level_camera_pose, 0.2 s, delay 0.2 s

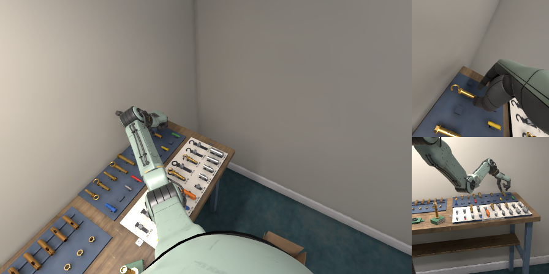R -250 719 669, -13 98 13, 54 -4 84, 12, tips 19 34 149, 21 78 150, 8 52 90, -13 48 80. Base. Camera 790, 0 76 65, 100 0 0
R437680417487598513554496584012t500500500i500500500m500500500r500500500 B500500500

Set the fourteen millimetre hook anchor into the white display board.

R436683419486598515554495584012i500500499
